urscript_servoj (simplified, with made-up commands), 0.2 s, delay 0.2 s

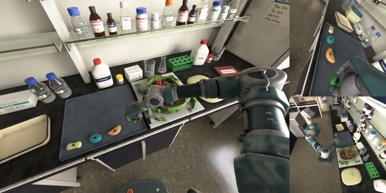R joints 88 39 -112 113 85 -33 -10, 428 26 63, 1 0 -100, 13 99 0, 17, tips 15 25 124, 15 69 126, 6 44 65, -10 42 58, -22 41 53. Torso joints 687. Base. Head -5 49. Camera 131 -9 605, 65 -5 -76, -8 -100 0
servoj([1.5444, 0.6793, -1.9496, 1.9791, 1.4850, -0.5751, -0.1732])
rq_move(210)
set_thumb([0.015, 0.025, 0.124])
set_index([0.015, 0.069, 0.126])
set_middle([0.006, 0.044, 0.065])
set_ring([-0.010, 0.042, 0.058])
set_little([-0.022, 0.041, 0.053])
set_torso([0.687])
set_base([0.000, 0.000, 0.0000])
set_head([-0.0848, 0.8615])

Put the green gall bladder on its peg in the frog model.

servoj([1.5565, 0.7796, -1.8316, 1.8396, 1.8430, -0.7335, -0.5960])
rq_move(251)
set_thumb([0.015, 0.031, 0.123])
set_index([0.016, 0.063, 0.125])
set_ring([-0.011, 0.042, 0.058])
set_little([-0.021, 0.041, 0.052])
set_base([0.000, 0.000, 0.0001])
